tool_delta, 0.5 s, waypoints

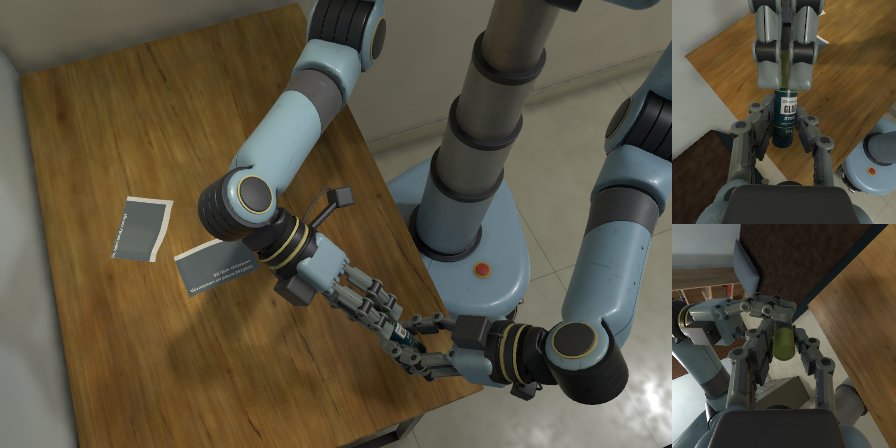R 53 692 222, 70 61 -37, -56 79 25, 23. L 78 723 207, -74 62 27, 40 9 91, 19. Camera 1670, 0 89 46, 100 0 0

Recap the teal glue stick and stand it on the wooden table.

R499500485501500500477 L512500504500502501481
